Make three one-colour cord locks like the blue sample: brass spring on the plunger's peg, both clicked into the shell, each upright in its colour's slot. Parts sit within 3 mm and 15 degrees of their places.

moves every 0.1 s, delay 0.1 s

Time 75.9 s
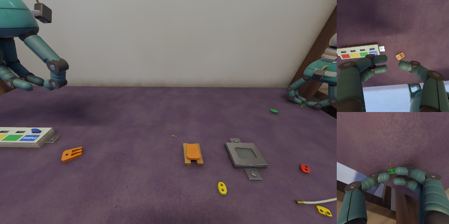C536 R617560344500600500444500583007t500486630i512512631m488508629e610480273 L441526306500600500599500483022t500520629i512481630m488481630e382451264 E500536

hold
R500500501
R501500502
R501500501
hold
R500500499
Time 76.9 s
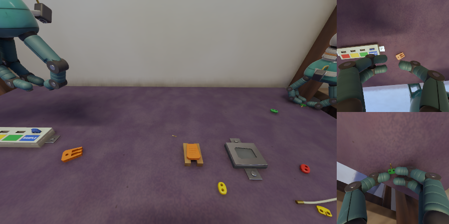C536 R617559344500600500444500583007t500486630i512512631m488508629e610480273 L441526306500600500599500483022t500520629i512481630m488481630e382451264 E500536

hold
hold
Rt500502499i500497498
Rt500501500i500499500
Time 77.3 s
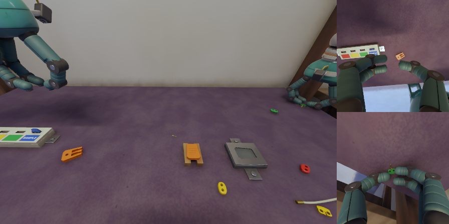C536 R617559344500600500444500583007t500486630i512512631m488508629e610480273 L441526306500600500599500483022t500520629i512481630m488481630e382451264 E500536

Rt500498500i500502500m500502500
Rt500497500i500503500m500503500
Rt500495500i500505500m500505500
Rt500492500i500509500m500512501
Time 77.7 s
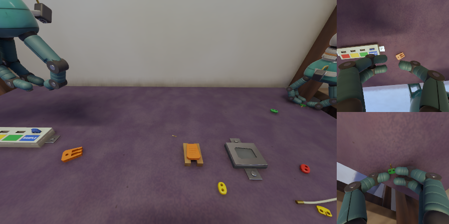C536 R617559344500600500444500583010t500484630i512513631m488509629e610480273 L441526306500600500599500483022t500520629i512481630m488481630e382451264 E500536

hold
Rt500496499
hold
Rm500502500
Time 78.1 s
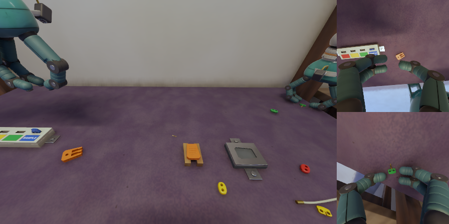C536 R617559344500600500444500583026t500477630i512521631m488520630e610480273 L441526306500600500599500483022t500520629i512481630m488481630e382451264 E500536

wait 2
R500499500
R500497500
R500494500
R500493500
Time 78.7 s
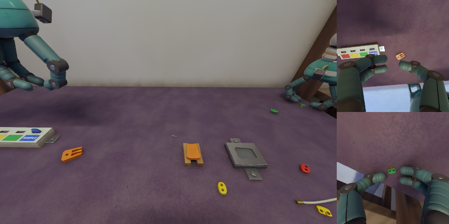C536 R617559344500600500444500583028t500477629i512522631m488521630e611480273 L441526306500600500599500483022t500520629i512481630m488481630e382451264 E500536

R500494500500488501500
R500496499500467501500
R499498499501451500500
R499499499501446500500
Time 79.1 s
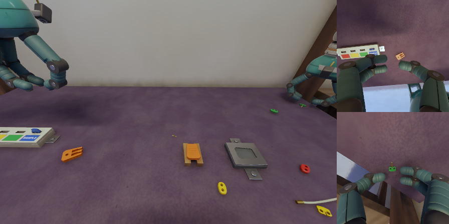C536 R617556344500600500428500569028t500477629i512522631m488521630e611479272 L441526306500600500599500483022t500520629i512481630m488481630e382451264 E500536

R499500499500446500500
R499500499500446500500
R499500500501446500500
R500500499501446500500
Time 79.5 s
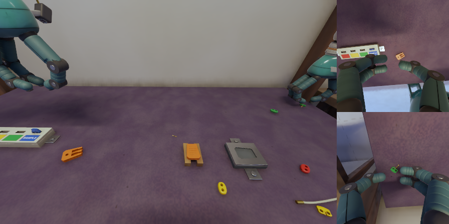C536 R616556343500600500400500496028t500477629i512522631m488521630e612479272 L441526306500600500599500483022t500520629i512481630m488481630e382451264 E500536

R499500499500446500500
R499500499500446500500
R499500500500446500500
R499500500501446500500
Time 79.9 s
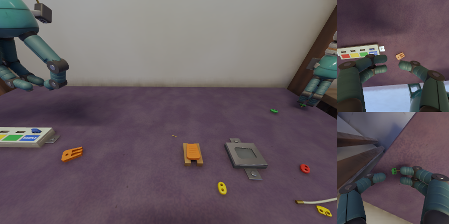C536 R616556343500600500433500426028t500477629i512522631m488521630e613479271 L441526306500600500599500483022t500520629i512481630m488481630e382451264 E500536

R498500500501446501500
R499500499500446500500
R500500499500446500500
R499500499500446500500
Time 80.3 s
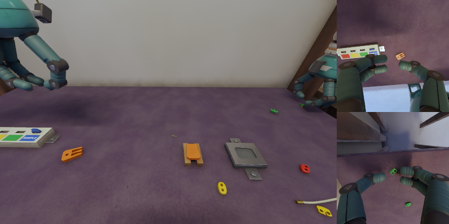C536 R616556343500600500507500400028t500477629i512522631m488521630e613479271 L441526306500600500599500483022t500520629i512481630m488481630e382451264 E500536

R499501499501446500500
R499501499501446500500
R500500499500446500500
R500500500500446500500
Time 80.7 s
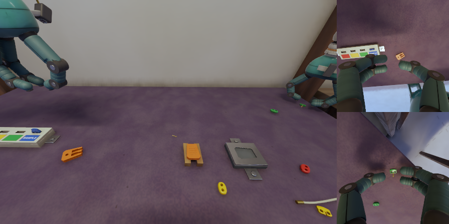C536 R615557342500600500577500436028t500477629i512522631m488521630e614479270 L441526306500600500599500483022t500520629i512481630m488481630e382451264 E500536

R499500500500446500500
R499501499501447500500
R499501499501447501500
R500502499500446500500
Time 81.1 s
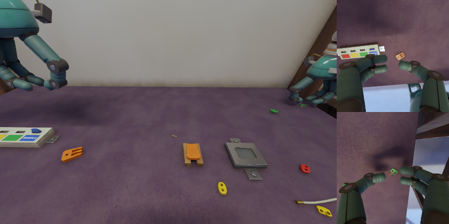C536 R615557342500600500600500510028t500477629i512522631m488521630e614479270 L441526306500600500599500483022t500520629i512481630m488481630e382451264 E500536

R499504500500458500500
R500506500500479500500
R500506500
R500506500
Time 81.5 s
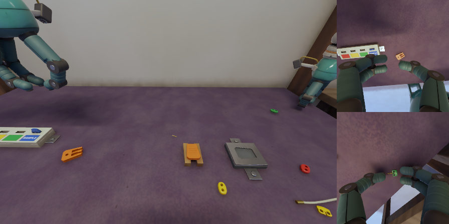C536 R615558342500600500578500563028t500477629i512522631m488521630e613480270 L441526306500600500599500483022t500520629i512481630m488481630e382451264 E500536

R500505500
hold
hold
Rt500505500i500496500m500496500
R500501499500498500500t500506500i500495500m500495500
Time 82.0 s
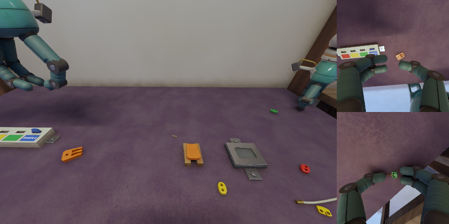C536 R615560342500600500577500563028t500477629i512522630m488521630e613481270 L441526306500600500599500483022t500520629i512481630m488481630e382451264 E500536

R499501499500496500500
Rt500503500i500495500m500495500
R500500500t500502500
Rt500502500
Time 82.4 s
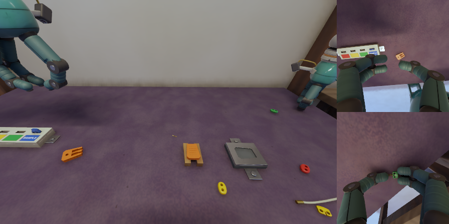C536 R615560342500600500575499566016t500483629i512516630m488516630e613481270 L441526306500600500599500483022t500520629i512481630m488481630e382451264 E500536

Rt500499500i500499500m500499500
Rt500502499i500497499m500498499
Rt500503498m500497499
Ri500497499
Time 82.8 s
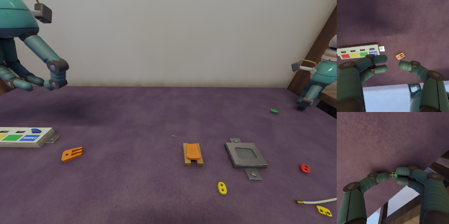C536 R615560342500600500575500566013t500484629i512514630m488514630e613481270 L441526306500600500599500483022t500520629i512481630m488481630e382451264 E500536

R500501500
R500500500t500499502i500502501m500502501
hold
Rm500503502
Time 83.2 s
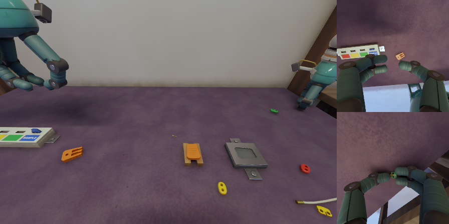C536 R615560342500600500575500566011t500485629i512513630m488513630e613481270 L441526306500600500599500483022t500520629i512481630m488481630e382451264 E500536

Rt500499502m500501501
hold
Rt500498501m500501500
Rt500493501i500505500m500505500
hold
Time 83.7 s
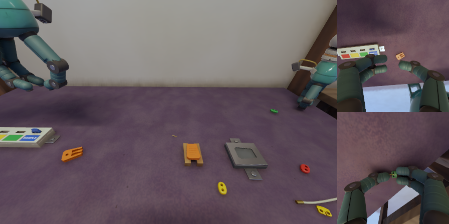C536 R615560342500600500575500566013t500485630i512514630m488514631e613480270 L441526306500600500599500483022t500520629i512481630m488481630e382451264 E500536

Rt500493500
Rt500495500
hold
hold
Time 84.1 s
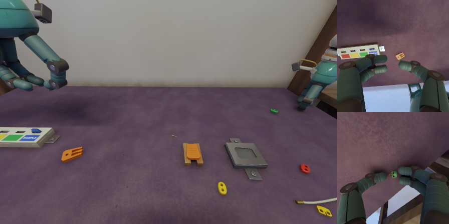C536 R615560342500600500575500566024t500478630i512519630m488519631e613481270 L441526306500600500599500483022t500520629i512481630m488481630e382451264 E500536

hold
Rt500500501
Rt500501500
Rt500502500
Ri500499500
R500499500t500502500m500499500
R500497500t500504498i500497499m500497499
R499490499t500504498
R497482498t500501500i500501500m500501500
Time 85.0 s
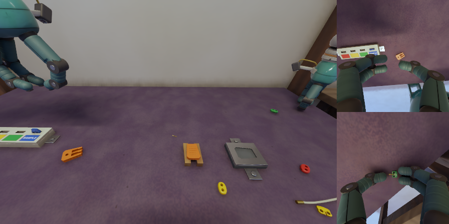C536 R615559342500600500575500566022t500479629i512518630m488518630e614480270 L441526306500600500599500483022t500520629i512481630m488481630e382451264 E500536

R491477493m500501501
R491486493i500502501m500502501
R496495497
hold
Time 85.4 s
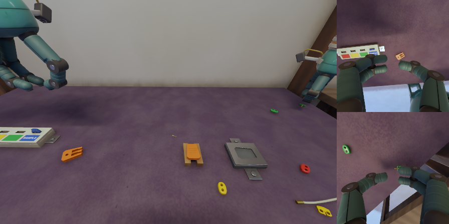C536 R612552340500600501575499566021t500481629i512518630m488518631e617476267 L441526306500600500599500483022t500520629i512481630m488481630e382451264 E500536

hold
R500498500
R499495499
R495490495
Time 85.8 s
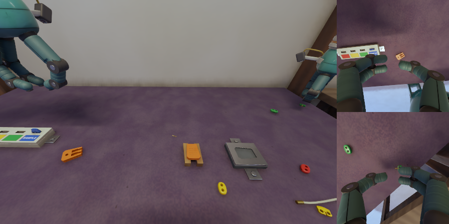C536 R612552339500600500575500566021t500481629i512519631m488519631e618475267 L441526306500600500599500483022t500520629i512481630m488481630e382451264 E500536

R488488490
R477492483
R468498476
R466505473
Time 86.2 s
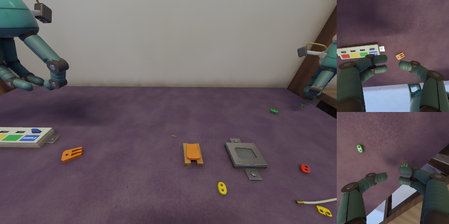C536 R606548335500600501575499566021t500481629i512519631m488519631e621472264 L441526306500600500599500483022t500520629i512481630m488481630e382451264 E500536

R470510475
R478514483
R488514491
R494509496
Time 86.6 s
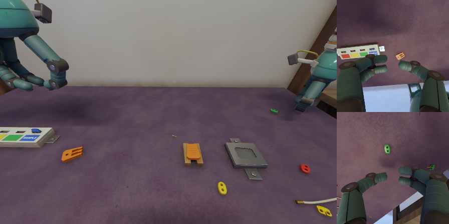C536 R594551326500600501575499566021t500480629i512519631m488519631e624472260 L441526306500600500599499483022t500520629i512481630m488481630e382451264 E500536

R499503499
hold
hold
R498496502t500501500
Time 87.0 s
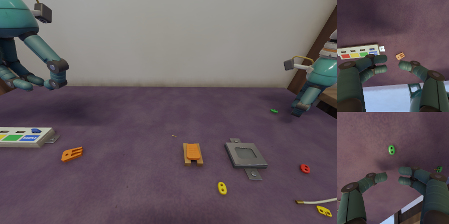C536 R592554324500600500575500566021t500480629i512519631m488519631e624474260 L441526306500600500599500483022t500520629i512481630m488481630e382451264 E500536

R495493505500499500500i500499500m500499500
R490496510500497500500
R486502514500496500500
R485508515500496499500
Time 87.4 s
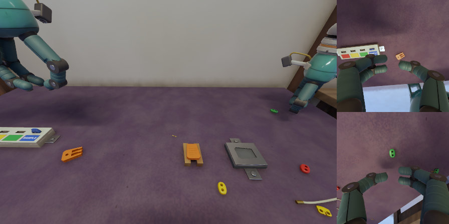C536 R590552327500600500574500567020t500481629i512518631m488518631e622474262 L441526306500600500599500483022t500520629i512481630m488481630e382451264 E500536

R487511514500497499500
R491512510500498500500
R495510505
R498506501
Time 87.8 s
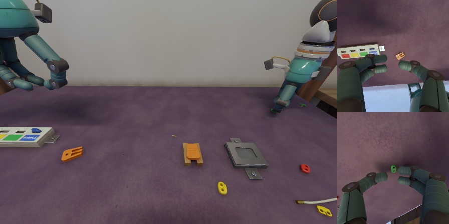C536 R585556332500600500571500571019t500481629i512518631m488518631e616477268 L441526306500600500599500483022t500520629i512481630m488481630e382451264 E500536

R500503500
hold
R500500500
hold
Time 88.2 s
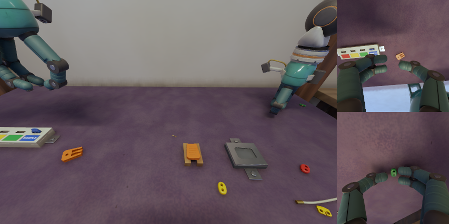C536 R584558333500600500571500571019t500481629i512518631m488518631e616478268 L441526306500600500599500483022t500520629i512481630m488481630e382451264 E500536

R500500500500499500500
hold
R500502500
R500505500
R500506500
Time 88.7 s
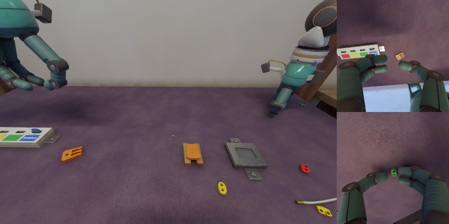C536 R584558333500600500570500571019t500481629i512518631m488518631e616478269 L441526306500600500599500483022t500520629i512481630m488481630e382451264 E500536

R500506500
R500506500
R500506500
R500500500
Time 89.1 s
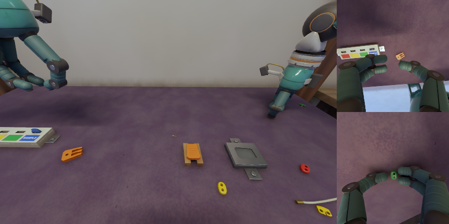C536 R584560333500600500570500571019t500481629i512518630m488517630e615480269 L441526306500600500599500483022t500520629i512481630m488481630e382451264 E500536

hold
hold
hold
hold
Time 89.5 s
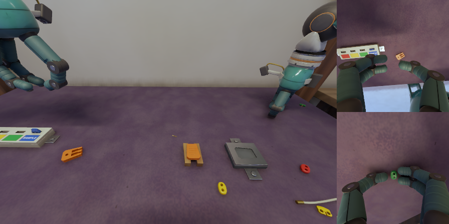C536 R584560333500600500570500571019t500481629i512517630m488517630e615480269 L441526306500600500599500483022t500520629i512481630m488481630e382451264 E500536

R500500500
Rt500504500i500495500m500495500
R500500499
R500500499500499500500t500504500
Rt500503500i500495500m500495500
Rt500503500i500495500m500495500
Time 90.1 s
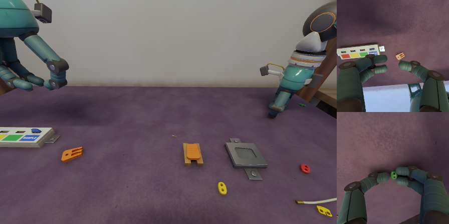C536 R584560332500600500570500572011t500485629i512513630m488513630e615480268 L441526306500600500599500483022t500520629i512481630m488481630e382451264 E500536

Rt500503500i500495500m500495500
R500501500t500499500i500498500m500495500
Rt500501499i500499499m500499499
Rt500503498i500498498m500499498
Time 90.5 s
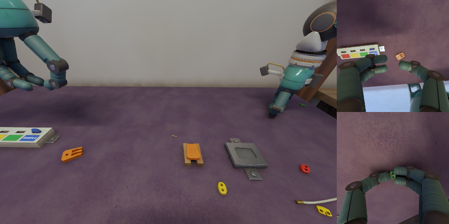C536 R584560333500600500569499572006t500486630i512510631m488509631e615479268 L441526306500600500599500483022t500520629i512481630m488481630e382451264 E500536

hold
R500500500i500497499m500498499
Rt500503499
hold
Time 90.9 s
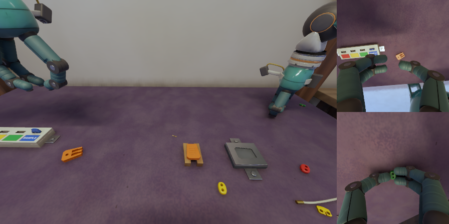C536 R584560332500600500569500572006t500487629i512510630m488510630e615480269 L441526306500600500599500483022t500520629i512481630m488481630e382451264 E500536

Rm500497499
hold
R500499500t500501500i500498499m500498499
R501495500500502500500
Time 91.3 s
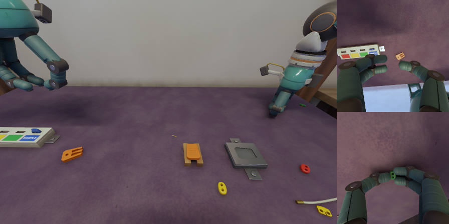C536 R584560332500600500569500572005t500487629i512509631m488509631e615480269 L441526306500600500599500483022t500520629i512481630m488481630e382451264 E500536

R502490500500508500500
R505485501500520500500t500502500m500498499
R508483501500532500500
R510485502499543500500
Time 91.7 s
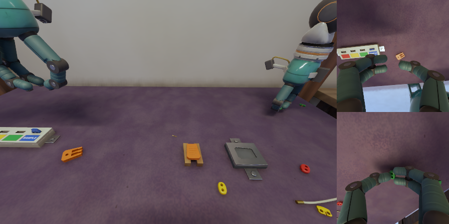C536 R586555333500600500583499556004t500487629i512509630m488509630e616478268 L441526306500600500599500483022t500520629i512481630m488481630e382451264 E500536

R512488502499550500500
R513491502500552500500i500498499
R514494502500552500500t500503498m500497499
R514496502500552500500
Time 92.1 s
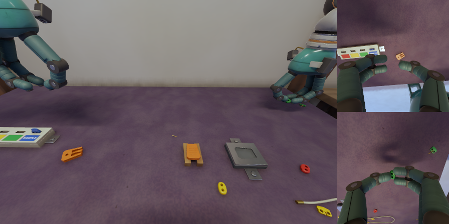C536 R591550334500600500599500487004t500488630i512509630m488509630e618475267 L441526306500600500599500483022t500520629i512481630m488481630e382451264 E500536

R513497502500552500500
R512499502499552500500
R513501502499553500500
R513502502500553499500
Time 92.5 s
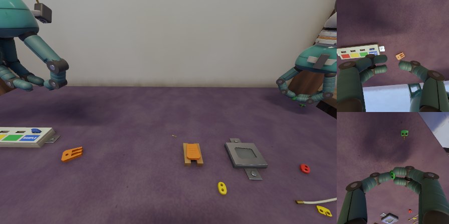C536 R597549334500600500561500421004t500488630i512509630m488508630e619475265 L441526306500600500599500483022t500520629i512481630m488481630e382451264 E500536

R514505502500552499500
R513510502500551500500
R510514502500545500500
R506515501500529500500
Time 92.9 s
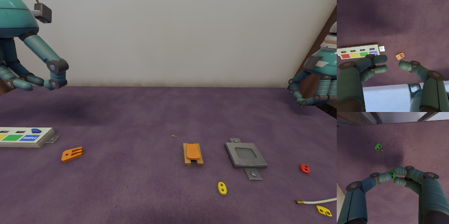C536 R603552335500600500490500401004t500488629i512509630m488508630e620477265 L441526306500600500599500483022t500520629i512481630m488481630e382451264 E500536

R503512501500515500500
R502506500
R500502500
hold
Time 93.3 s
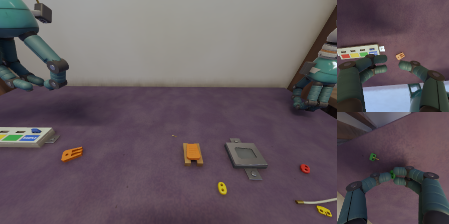C536 R604556336500600500470500405004t500488629i512509630m488508630e619479265 L441526306500600500599500483022t500520629i512481630m488481630e382451264 E500536

hold
R508501498
R515502497
R516504496
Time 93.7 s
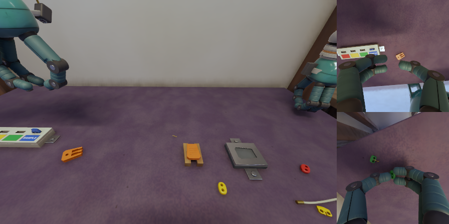C536 R606557335500600500470500405004t500488629i512509630m488508630e619479265 L441526306500600500599499483022t500520629i512481630m488481630e382451264 E500536

R513505496
R508505498
R503505500
R500504500
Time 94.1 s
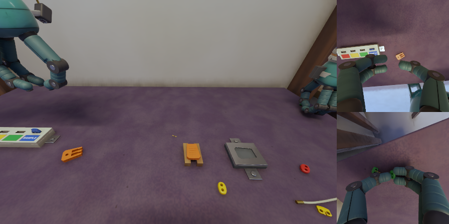C536 R610558334500600500470500405004t500488629i512509630m488508630e621480263 L441526306500600500599500483022t500520629i512481630m488481630e382451264 E500536

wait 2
Rt500501499i500499499m500499499
Rt500501500i500499500m500499500
Rt500498500i500502500m500502500
Rt500497500i500503500m500503500
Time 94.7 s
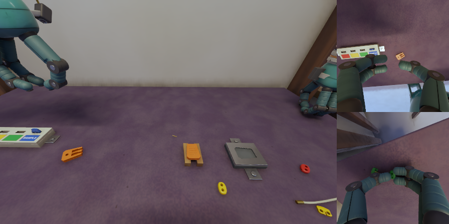C536 R610559334500600500470500405004t500488629i512509630m488508630e620480263 L441526306500600500599500483022t500520629i512481630m488481630e382451264 E500536

Rt500495500i500505500m500505500
Rt500493500i500509500m500509500
Rt500495500
hold
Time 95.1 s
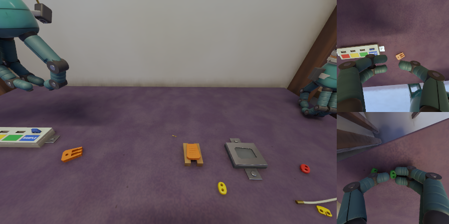C536 R611559334500600500470500405013t500483629i512513630m488513630e620480263 L441526306500600500599500483022t500520629i512481630m488481630e382451264 E500536

hold
hold
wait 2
R500499500
R500496500
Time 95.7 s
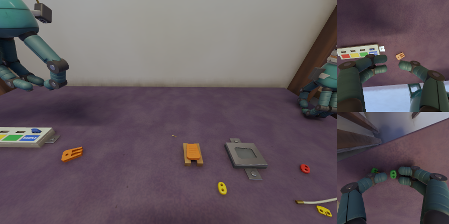C536 R610559334500600500470500405022t500480629i512519630m488519630e620480263 L441526306500600500599500483022t500520629i512481630m488481630e382451264 E500536

R501495502500512500500
R503496505499533500500
R504499506499548500500
R505500507500553500500
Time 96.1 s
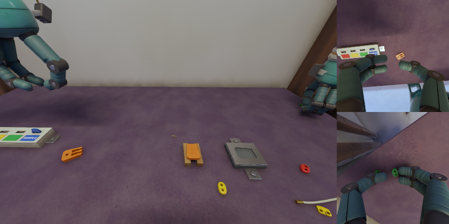C536 R611558335500600500442500419022t500480629i512519630m488519630e620480264 L441526306500600500599500483022t500520629i512481630m488481630e382451264 E500536

R505500508500553500500
R504500508499553500500
R504500507499553500500
R504501507500553499500
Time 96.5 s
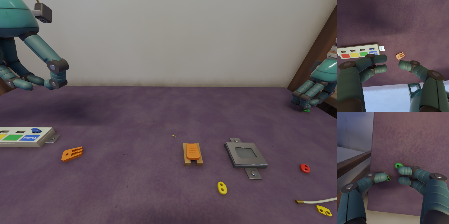C536 R613558338499600500401499484022t500480629i512519630m488519630e617481266 L441526306500600500599500483022t500520629i512481630m488481630e382451264 E500536

R505501507500553499500
R505501508500554500500
R504502508500554500500
R504503508499553500500
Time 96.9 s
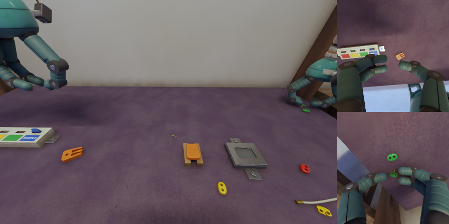C536 R615558342500600500419500559022t500480629i512519630m488519630e614482269 L441526306500600500599500483022t500520629i512481630m488481630e382451264 E500536

R503504506499541500500
R502504503500521500500
R501504500
hold
